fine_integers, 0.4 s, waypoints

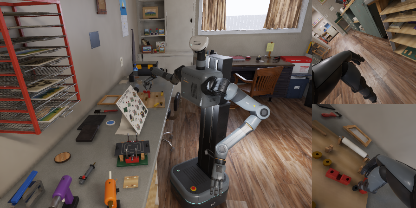R 97 -857 833, 1 0 -100, 87 -50 1, 22, tips 17 28 123, 25 66 124, 6 66 125, -13 41 67. L 239 435 634, 0 0 -100, -71 -70 0, 96, tips 17 13 122, 29 -106 123, 6 -107 125, -18 -107 121. Base. Camera 902 1078 1568, -38 -83 -41, -90 43 -4
9678,-85712,83298,27141,15768,115,2166,1696,2785,12346,2525,6600,12429,560,6601,12463,-1313,4057,6670,23942,43498,63409,28943,-12092,11,9600,1691,1271,12194,2906,-10602,12347,560,-10693,12458,-1799,-10700,12100,0,0,0

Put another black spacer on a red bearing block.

8319,-86072,81591,27135,15744,25,2128,1674,2836,12346,2492,6548,12426,560,6550,12456,-1315,4056,6680,23950,43509,63399,28946,-12090,5,9600,1691,1271,12194,2906,-10602,12347,560,-10693,12458,-1799,-10700,12100,0,-1,4
